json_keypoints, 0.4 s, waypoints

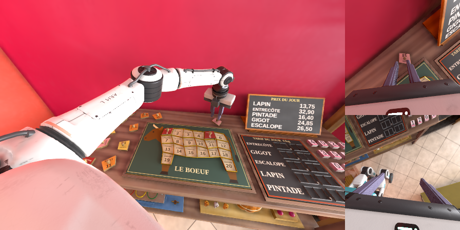R 335 -382 269, 0 0 -100, 0 -100 0, 128. L 700 155 60, 31 -1 -95, -4 -100 0, 28. Base. Head 36 38. Camera 140 51 467, 64 46 -62, 59 -81 0
{"right": {"points": [335.1, -382.2, 389.0, 335.3, -308.3, 268.9, 335.1, -456.3, 269.1]}, "left": {"points": [663.2, 156.5, 173.8, 699.0, 130.8, 59.6, 700.9, 179.1, 59.5]}, "base": [0.0, 0.0, 0.000], "head": [0.628, 0.663]}

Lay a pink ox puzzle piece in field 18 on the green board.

{"right": {"points": [335.1, -382.2, 389.0, 335.2, -308.2, 269.0, 335.0, -456.2, 269.0]}, "left": {"points": [675.3, 141.0, 166.4, 717.6, 118.9, 53.7, 715.1, 167.1, 53.6]}, "head": [0.626, 0.663]}
